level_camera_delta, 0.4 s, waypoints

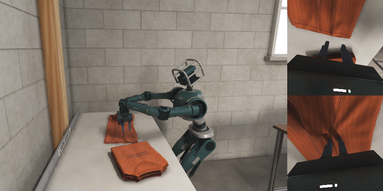R -199 708 1818, -6 100 -1, 99 6 10, 20. L -128 613 1449, 8 100 1, 99 -8 9, 38. Base. Camera 1527, 0 23 97, 100 0 0

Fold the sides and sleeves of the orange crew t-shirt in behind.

R503500500500500500491 L500500500 B500500500
